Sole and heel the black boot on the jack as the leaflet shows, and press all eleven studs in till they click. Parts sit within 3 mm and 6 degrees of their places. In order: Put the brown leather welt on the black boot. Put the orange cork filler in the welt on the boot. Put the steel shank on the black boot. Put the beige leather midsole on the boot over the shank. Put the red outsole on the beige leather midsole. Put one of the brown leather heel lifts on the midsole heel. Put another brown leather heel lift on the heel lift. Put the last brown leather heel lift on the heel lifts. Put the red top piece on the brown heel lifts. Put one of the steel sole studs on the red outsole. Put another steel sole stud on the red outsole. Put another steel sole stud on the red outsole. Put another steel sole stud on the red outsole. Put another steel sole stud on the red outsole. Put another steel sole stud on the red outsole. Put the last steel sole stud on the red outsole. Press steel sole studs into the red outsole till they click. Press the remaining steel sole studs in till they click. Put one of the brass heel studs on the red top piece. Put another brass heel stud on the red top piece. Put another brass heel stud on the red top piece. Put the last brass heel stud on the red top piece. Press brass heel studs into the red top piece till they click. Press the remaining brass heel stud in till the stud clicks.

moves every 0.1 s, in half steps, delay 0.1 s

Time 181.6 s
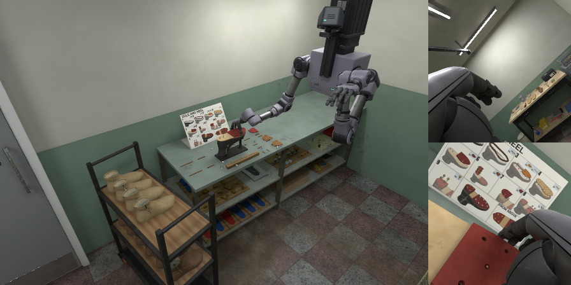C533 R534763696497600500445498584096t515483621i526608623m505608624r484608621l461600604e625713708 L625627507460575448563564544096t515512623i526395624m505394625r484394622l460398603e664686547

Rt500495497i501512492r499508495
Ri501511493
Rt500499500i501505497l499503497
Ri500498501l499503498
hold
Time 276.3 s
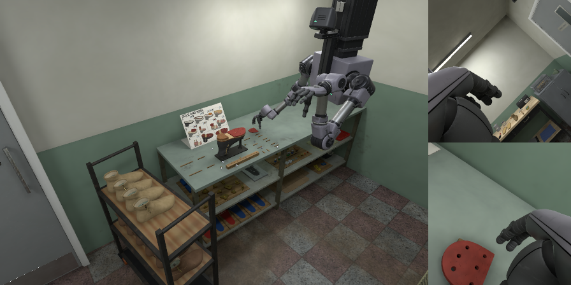C533 R586795775500600499459501591089t515494625i525599626m505599626r489540566l473537559e659695738 L585627509448575460572564526096t515512623i526395624m505394625r484394622l460398603e633686537

hold
hold
hold
R490510503501500502500t500499500i500501500m500502500
R482522506
R478532507503500500500i500501500
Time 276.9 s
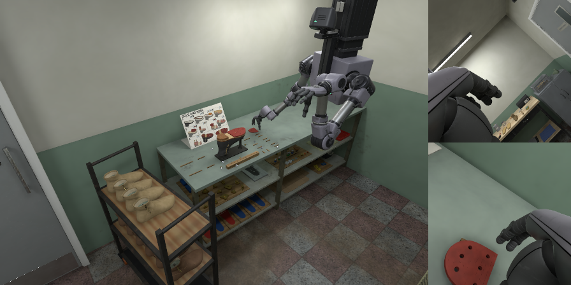C533 R584797775499600500459500591091t514494625i525600625m505600626r489540566l473537559e656698734 L585628509448575460572564526096t515512623i526395624m505394625r484394622l460398603e633686537

R480536507
R486534505503500500500
R492528503
R500520500
R500512500
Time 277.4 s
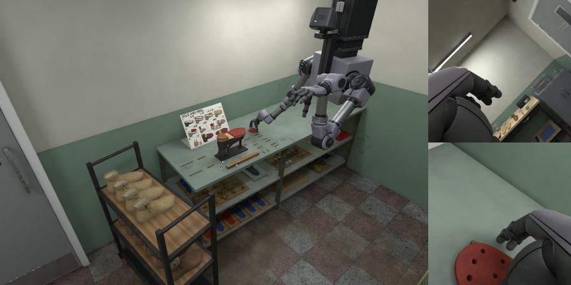C533 R581805777499600501458499591092t514493625i525600625m505600626r489540566l473537559e647704727 L585627509448575460572564526096t515512623i526395624m505394625r484394622l460398603e633686537

R500506500
hold
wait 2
Rt501501500i500498500m500499500
Rt501504500i500495500m500495500
Rt500508500i499492500m500492500
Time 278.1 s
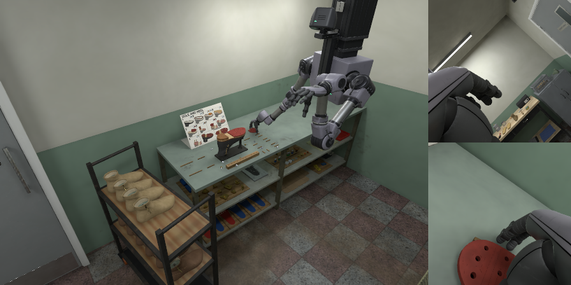C533 R581806777499600501459498591090t515494625i525599626m505600626r489540566l473537559e645704726 L585627509448575460572564526096t515512623i526395624m505394625r484394622l460398603e633686537

Rt500510500i499491500m500490500
Rt500510500i499490500m500489500
Rt500510500i499489500m500489500
Rt500503500i500499500m500499499
Rt500512500i500497500m500497499r500500498l500501498
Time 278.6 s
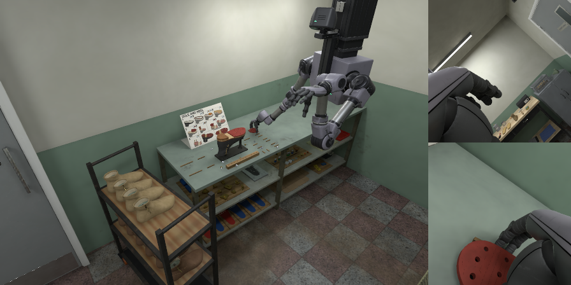C533 R581806777499600501459498591073t515501624i524589625m505590626r489540566l473537559e645704726 L585627509448575460572564526096t515512623i526395624m505394625r484394622l460398603e633686537

Rt501521500i500494500m500493499r500500497l500500497
Rt501522500i499491501m500491500
Rt501522499i499488500m500488499r500500497l500500498
Rm500487499r500500497l500500498
Rl500500498
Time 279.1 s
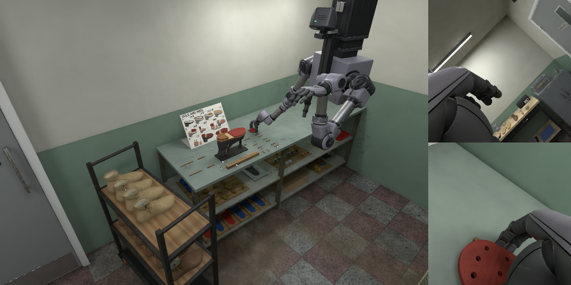C533 R581806777499600501459498591072t515504625i524590626m505592625r489540562l473538556e645704726 L585627509448575460572564526096t515512623i526395624m505394625r484394622l460398603e633686537

Rr500500497l500500498
hold
R500498500t502522499r500501497l500501498
R500488500
R500476500
R496460495r500501499l500501499
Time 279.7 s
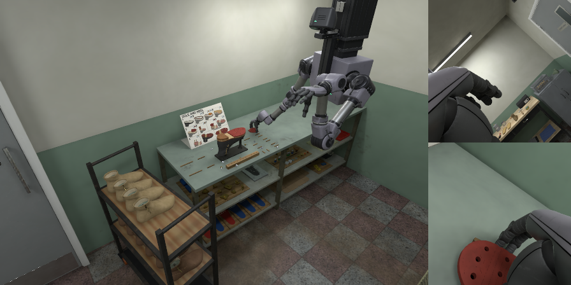C533 R580806776499600501458498591072t515503624i524589625m505591625r488541558l473538553e646704726 L585627509448575460572564526096t515512623i526395624m505394625r484394622l460398603e633686537

R488448487
R474438469500498500500
R463434455499496498500r500501499l500501499
R454430442499496498500
R450426438500496500500
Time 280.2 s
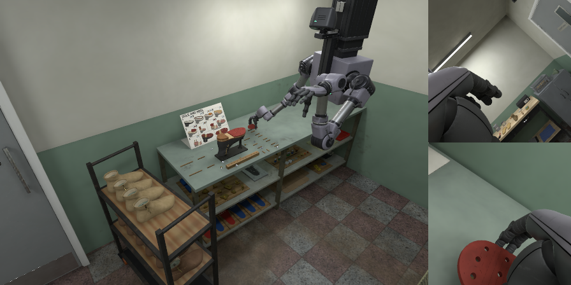C533 R576792771499600501458498591072t515503624i524589625m505591625r488542556l472539551e654698735 L585627509448575460572564526096t515512623i526395624m505394625r484394622l460398603e633686537

R446424433500496500500
R445426434499496498500
R445432434497496500500
R442432431498494501500
R440436428500494500500
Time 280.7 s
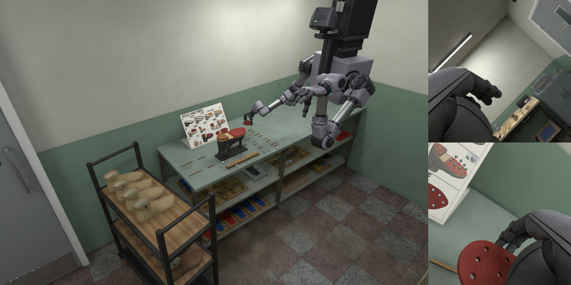C533 R561771752499600501454499589072t515503624i524589625m505591625r488543556l472540551e650696737 L585627509448575460572564526096t515512623i526395624m505394625r484394622l460398603e633686537

R440440428500496500500
R439444423500496500500
R438446422500494500500
R434454420499494498500
R434460420499496498500
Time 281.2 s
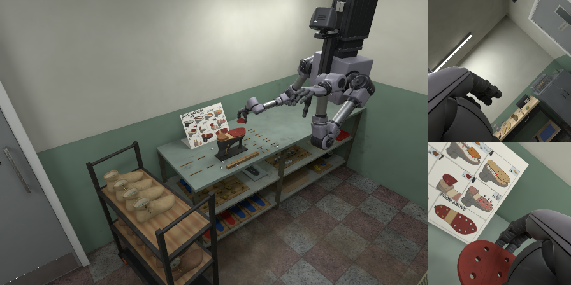C533 R547758735498600501450498587072t515503624i524589625m505591625r488543556l472540551e642703727 L585627509448575460572564526096t515512623i526395624m505394625r484394622l460398603e633686537

R431466416500494500500
R433472415
R432478414500494500500
R431482412500494500500
R438488422500494500500
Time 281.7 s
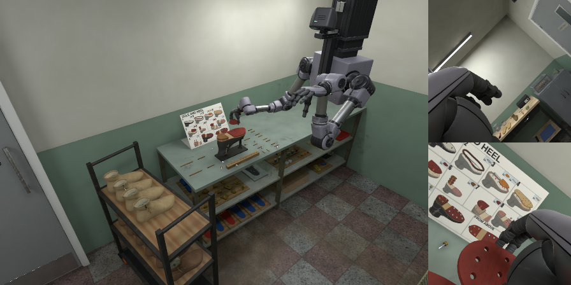C533 R528749711499600501446499584072t515503624i524589625m505591625r488543556l472540551e622710699 L585627509448575460572564526096t515512623i526395624m505394625r484394622l460398603e633686537

R444492430
R454494442500496503500
R463496455
R474498469
R483498481500498500500
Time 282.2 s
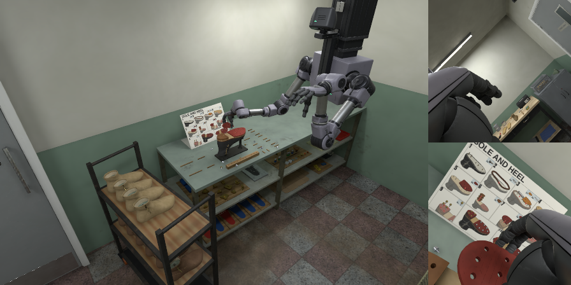C533 R517747697499600501443499582072t515503624i524589625m505591625r488543556l472540551e613708686 L585627509448575460572564526096t515512623i526395624m505394625r484394622l460398603e633686537

hold
hold
R500500500
hold
hold
R496502495
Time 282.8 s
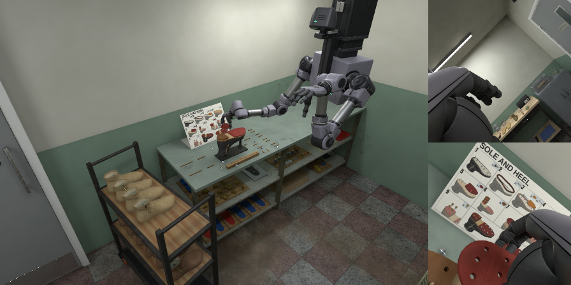C533 R514747694499600501443499582072t515503624i524589625m505591625r488543556l472540551e611707683 L585627509448575460572564526096t515512623i526395624m505394625r484394622l460398603e633686537

R493506488
R489510478
R487514472
R482518463
R479520459501500502500
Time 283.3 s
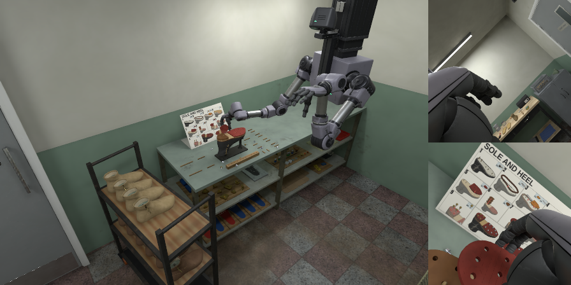C533 R512749690499600501443499582072t515503624i524589625m505591625r488543556l472540551e609706679 L585627509448575460572564526096t515512623i526395624m505394625r484394622l460398603e633686537

R477520457
R478520461
R484518469
R489518476
R493516488
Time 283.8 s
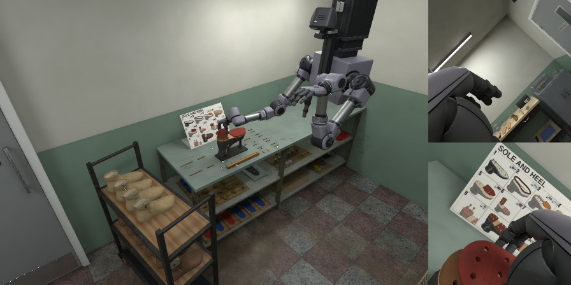C533 R507754680498600501443498582072t515503624i524589625m505591625r488543556l472540551e604703671 L585627509448575460572564526096t515512623i526395624m505394625r484394622l460398603e633686537

R496512495
R500506500
R500502500
hold
hold
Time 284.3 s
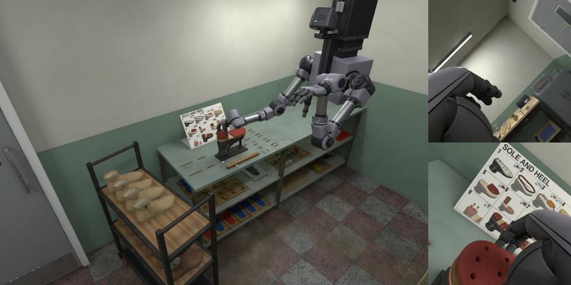C533 R506757679498600501442498582072t515503624i524589625m505591625r488543556l472540551e603702670 L585627509448575460572564526096t515512623i526395624m505394625r484394622l460398603e633686537

R500500500
R500504500
R500506500
R500508500
R500508500
R500510500
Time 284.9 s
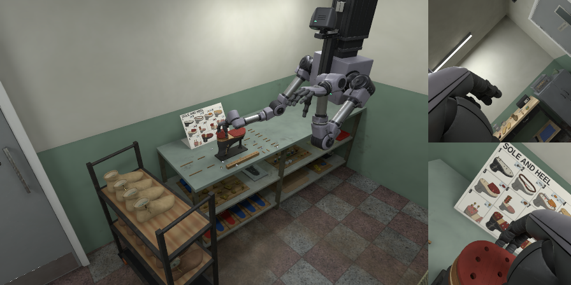C533 R506758679498600501443498582072t515503624i524589625m505591625r488543556l472540551e602702670 L585627509448575460572564526096t515512623i526395624m505394625r484394622l460398603e633686537

R499510498
R500498500
R499492498
hold
hold
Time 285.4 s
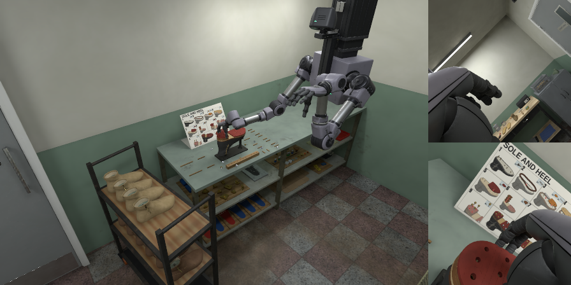C533 R506758679498600501443498582072t515503624i524589625m505591625r488543556l472540551e602702670 L585627509448575460572564526096t515512623i526395624m505394625r484394622l460398603e633686537

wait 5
R500502500
hold
hold
R498502501
R497502500
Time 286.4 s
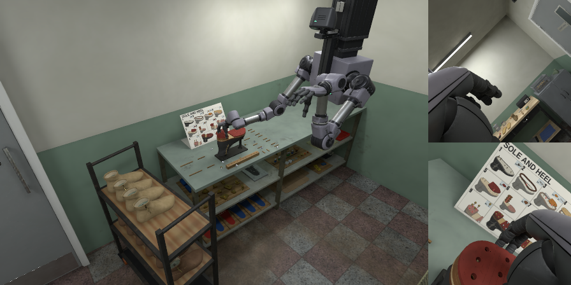C533 R506759679498600501443498582072t514503624i524589625m505591625r488543556l472540551e602701670 L585627509448575460572564526096t515512623i526395624m505394625r484394622l460398603e633686537

R496500498
R498498497
R499500496
R502500496t504522499i500490500m499489499
hold
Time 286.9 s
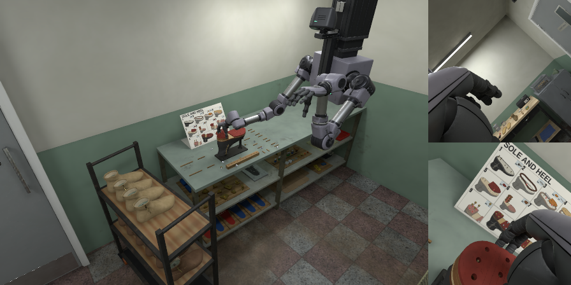C533 R506759679498600501443498582072t514503624i524589625m505591625r488543556l472540551e602701669 L585628509448575460572564526096t515512623i526395624m505394625r484394622l460398603e633686537

R502500499
R500500500
hold
R497500500
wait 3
R499502498
R499504498
